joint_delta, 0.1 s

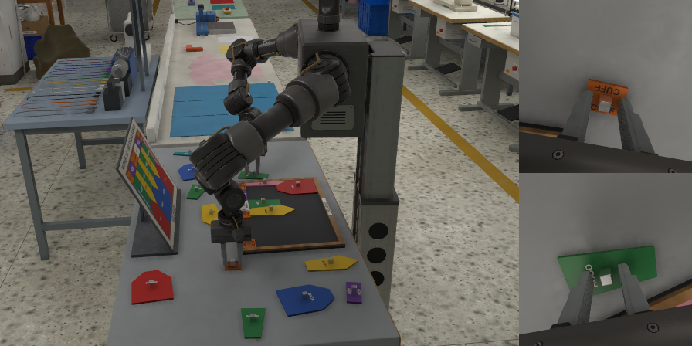R joints 70 45 -122 125 -58 -36 84, 298 -297 23, 0 0 -100, -98 20 0, 31. L joints 72 47 -121 121 -56 -32 72, 329 309 23, 0 0 -100, 100 9 0, 31. Torso joints 838. Base. Camera 189 1720 955, 4 -91 -42, -100 -3 -2

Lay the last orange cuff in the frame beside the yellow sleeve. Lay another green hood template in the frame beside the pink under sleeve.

R497498500496503499498470 L495500503495503499494471 B500500500
